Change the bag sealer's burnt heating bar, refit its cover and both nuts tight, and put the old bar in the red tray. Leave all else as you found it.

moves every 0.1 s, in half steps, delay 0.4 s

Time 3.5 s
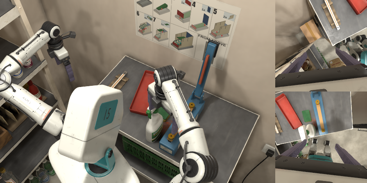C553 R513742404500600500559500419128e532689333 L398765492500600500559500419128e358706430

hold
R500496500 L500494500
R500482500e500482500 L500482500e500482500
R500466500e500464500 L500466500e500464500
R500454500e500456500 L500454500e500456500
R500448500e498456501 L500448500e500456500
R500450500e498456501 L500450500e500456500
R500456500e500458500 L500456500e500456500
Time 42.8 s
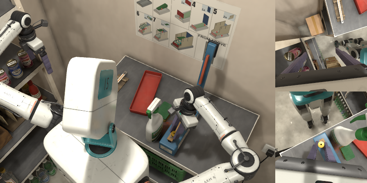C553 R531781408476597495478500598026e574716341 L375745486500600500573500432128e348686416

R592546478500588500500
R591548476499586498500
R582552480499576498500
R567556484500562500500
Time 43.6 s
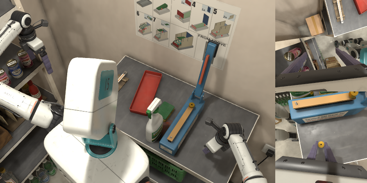C553 R567801399486597521583500556026e579723312 L375745486500600500573500432128e348686416

R500504500500500500500
hold
hold
hold
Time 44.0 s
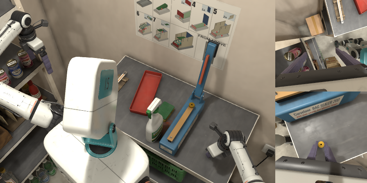C553 R570809398488597522588500547026e579726310 L375745486500600500573500432128e348686416

hold
R500474500
R499448506500504500500
R489430530500524500500
R479424560500548500500
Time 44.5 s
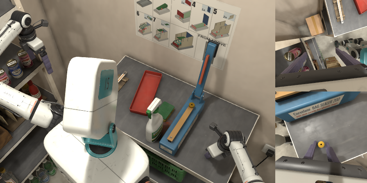C553 R570809398488597522588500547040e579726310 L375745486500600500573500432128e348686416

R471434587500570500500e497456578
R467446605498586501500
R466452611498592501500
R463454610500594500500
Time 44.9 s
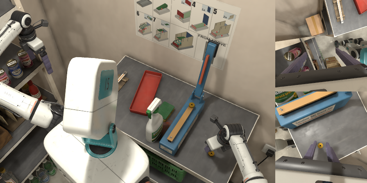C553 R569797403491597524594500535040e579723311 L375745486500600500573500432128e348686416

R464456607502594499500
R461458604502592499500e430466632
R464470594503584500500e419476624
R470488581503572500500
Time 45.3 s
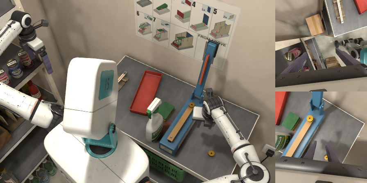C553 R561785426507597523596500472040e576714333 L375745486500600500573500432128e348686416

R482514547502542499500
R494530516
R503524500
R502508499501500502500
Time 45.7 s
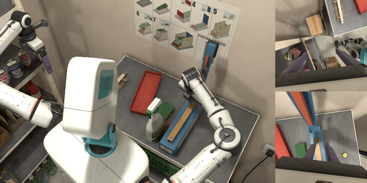C553 R553777449521597513553500415040e557708368 L375745486500600500573500432128e348686416

hold
hold
hold
hold
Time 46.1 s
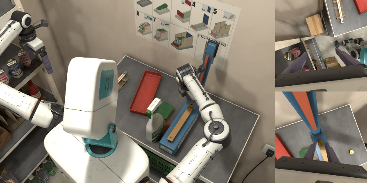C553 R552781451522597512548500412040e555710370 L376745486500600500573500432128e348686416

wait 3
R500512500500500500496
R500524500
R500524500
R500518500500498500483
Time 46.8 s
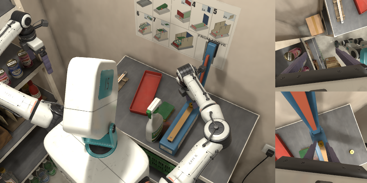C553 R552781451522597512548500412040e555710370 L375745486500600500573500432128e348686416

R500510500
hold
R499508498500500500500
R499508498500492500500
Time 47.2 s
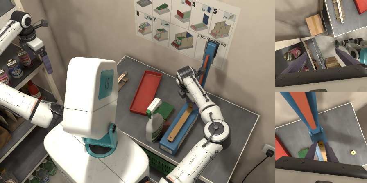C553 R552786451522597512548500412028e555713371 L375745486500600500573500432128e348686416

R500508500500450500490e520500480
R500508500498406501500e536506462
R499508498498388501500e538516460
R499508498497386500500e532522462
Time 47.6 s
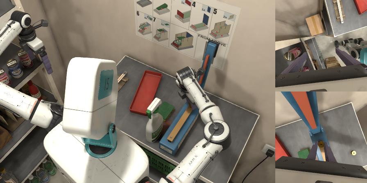C553 R552786451522597513548500412027e556713370 L375745486500600500573500432128e348686416

R499508498499388498500e523524474
R499508498499390498500
R500508497499392498500
R500508497499392498500
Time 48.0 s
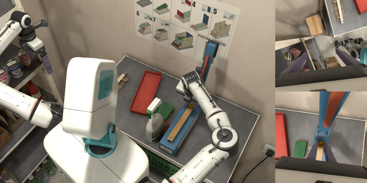C553 R552786452509597524593500462027e563715362 L375745486500600500573500432128e348686416

R500508497499414498510
R500508497499452498509
R502508499499506498500e500492500
R501502502500562500500
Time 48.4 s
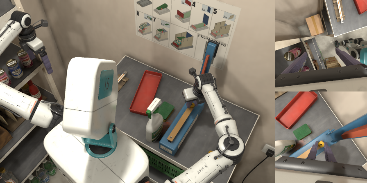C553 R551785452491597524594500533027e565719360 L375745486500600500573500432128e348686416

R503498500500596500500
R500498500500606500500
R500500500500608500500e494468505
R500500500500610500500
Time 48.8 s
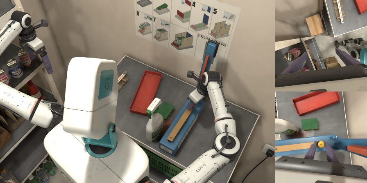C553 R552787451485597520582500558036e564720362 L376745486500600500573500432128e348686416

R500498500500612500500
R502500499500616500500
R503500500500612500483e457488546
R500500500501574502500
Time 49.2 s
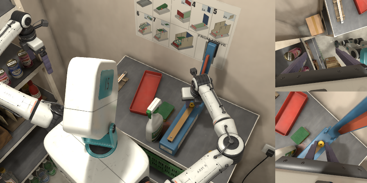C553 R552787451505597525598500482036e563714362 L375745486500600500573500432128e348686416

R500500500501524502500
R502500499500458500500
R500500500500408500500
R500500500500388500500e538510458
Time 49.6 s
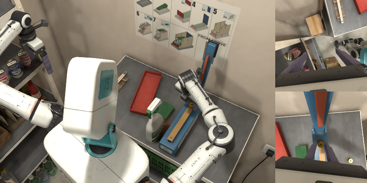C553 R552786451521597514554500416036e556712370 L375745486500600500573500432128e348686416

R500500500500386500500
R500500500500390500490
R500500500500392500500
R500500500500392500500e502520499
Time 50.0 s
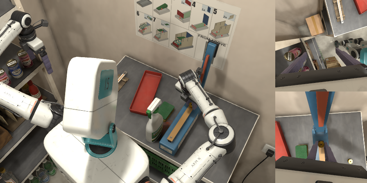C553 R552786451516597519576500435027e560713366 L375745486500600500573500432128e348686416

R500500500502392499500
R500500500500416497510
R502500499500454497500
R502500499502506499500
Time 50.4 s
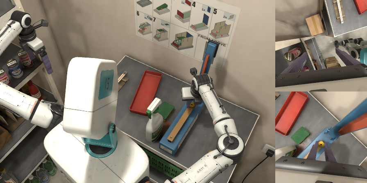C553 R552786451493597524597501524027e565719361 L375745486500600500573500432128e348686416

R502500499502564499500e514482482
R503500500499598498500
R500498500500606500500
R500498500500608500500
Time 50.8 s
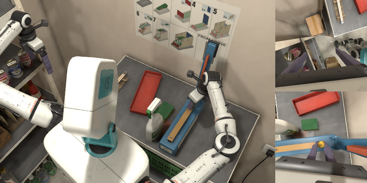C553 R551786451483597518574500567027e563721363 L375745486500600500573500432128e348686416

R500500500500610500500e482472520
R500500503501612502500
R500500500501614502500
R502502499500610500482e458488545
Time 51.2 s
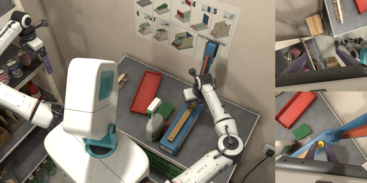C553 R552786451497597525599500513037e565717360 L375745486500600500573500432128e348686416

R500500500500574500500
R500500500500524500500
R502500499500460500500
R500500500500408500500
